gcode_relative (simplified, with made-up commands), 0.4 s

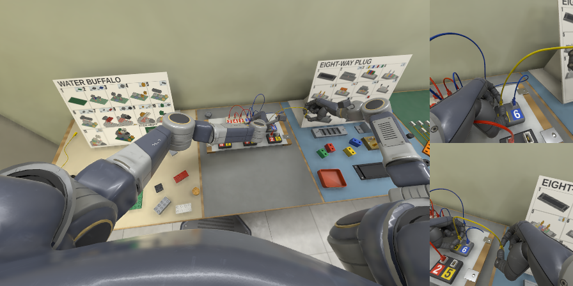R 589 -367 128, 0 46 -89, 98 15 9, 0, tips 17 35 107, 19 55 109, 7 45 63, -10 43 56, -22 42 51. L 590 -224 47, 22 -57 -79, -96 -26 -9, 0, tips 19 -35 105, 19 -56 108, 7 -45 63, -10 -43 56, -22 -42 51. Base. Camera 96 5 671, 49 5 -87, 9 -100 0

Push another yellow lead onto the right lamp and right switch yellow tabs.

T1 G91 G1 X0.8 Y-0.4 Z-0.7 A0.0 B0.0 C0.0 S0.0
T1 M100 (index) -0.2 -0.4 -0.9
T2 G91 G1 X0.7 Y-0.1 Z11.0 A0.3 B0.1 C-0.1 S0.0
T2 M100 (thumb) -1.0 9.3 5.2
T2 M100 (index) -2.3 -11.1 6.4
T2 M100 (middle) 0.0 0.8 3.9
T2 M100 (ring) 0.1 1.2 2.8
T2 M100 (little) -0.1 0.7 3.3
